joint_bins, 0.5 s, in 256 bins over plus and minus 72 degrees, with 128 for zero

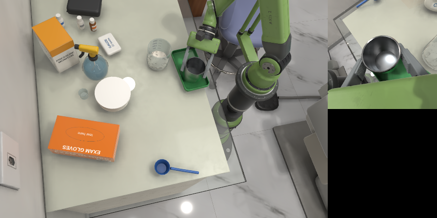R joints 54 28 137 37 73 -5, 257 -55 45, 40 71 -57, 87 -49 0, 74. Camera 575 398 927, -19 -35 -92, -97 22 11

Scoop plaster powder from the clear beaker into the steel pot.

128 129 128 128 128 128 246
